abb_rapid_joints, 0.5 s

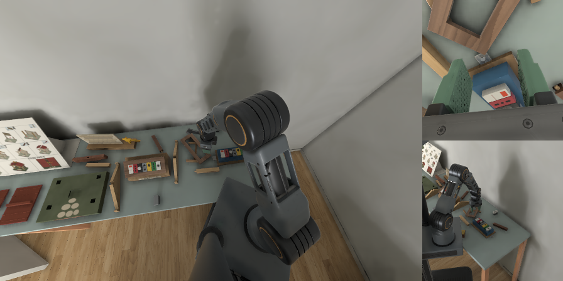R joints -54 39 109 0 32 -49, 312 348 91, -1 -1 -100, 97 23 -1, 52. Torso joints 565. Base. Head 24 61. Camera 0 193 775, 45 20 -87, 40 -92 0
MoveAbsJ [-54.1,39.3,109.4,0.3,32.1,-49.2], vmax, fine, tool0;
g_MoveTo 51.6;
Set_torso [564.6];
Set_base [0.0,0.0,0.0];
Set_head [23.6,60.6];

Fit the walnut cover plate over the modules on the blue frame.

MoveAbsJ [-58.6,47.3,96.4,0.5,37.1,-25.8], vmax, fine, tool0;
g_MoveTo 91.1;
Set_base [0.1,0.0,0.0];
